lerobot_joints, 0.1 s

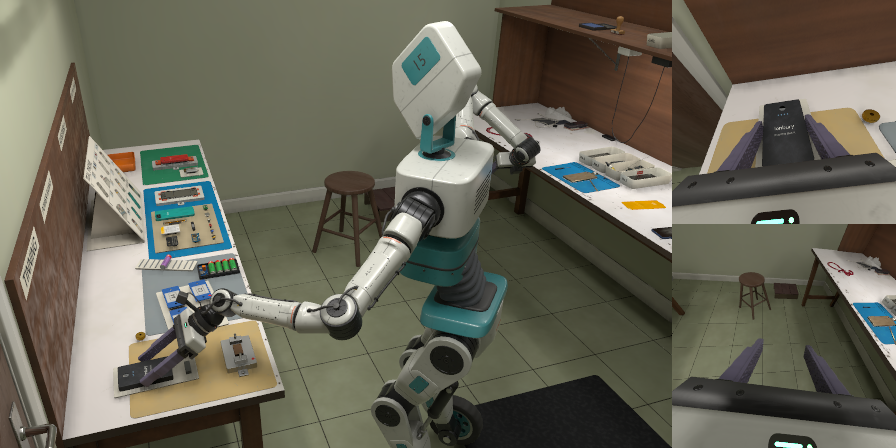R joints 139 58 63 137 115 103 -146, -5 -614 151, 41 -66 -62, -85 -53 0, 76. L joints 19 62 -19 76 18 -50 -120, 565 695 24, 58 58 -58, 70 -71 0, 77. Torso joints 335. Base. Camera -365 1521 1035, 39 -79 -47, -90 -44 -1
{"right_j1.pos": 139.2, "right_j2.pos": 57.6, "right_j3.pos": 63.5, "right_j4.pos": 137.2, "right_j5.pos": 115.3, "right_j6.pos": 103.4, "right_j7.pos": -146.0, "right_grip.pos": 59, "left_j1.pos": 19.5, "left_j2.pos": 62.1, "left_j3.pos": -19.4, "left_j4.pos": 76.5, "left_j5.pos": 18.4, "left_j6.pos": -49.6, "left_j7.pos": -119.6, "left_grip.pos": 60, "t1.pos": 335.1, "forward.pos": 0.0, "left.pos": 0.0, "turn_left.pos": 0.0}

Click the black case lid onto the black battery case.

{"right_j1.pos": 139.2, "right_j2.pos": 57.6, "right_j3.pos": 63.5, "right_j4.pos": 137.1, "right_j5.pos": 115.3, "right_j6.pos": 103.3, "right_j7.pos": -146.0, "right_grip.pos": 59, "left_j1.pos": 19.8, "left_j2.pos": 63.0, "left_j3.pos": -19.2, "left_j4.pos": 78.0, "left_j5.pos": 19.3, "left_j6.pos": -51.1, "left_j7.pos": -119.8, "left_grip.pos": 52, "t1.pos": 335.1, "forward.pos": 0.0, "left.pos": 0.0, "turn_left.pos": 0.0}
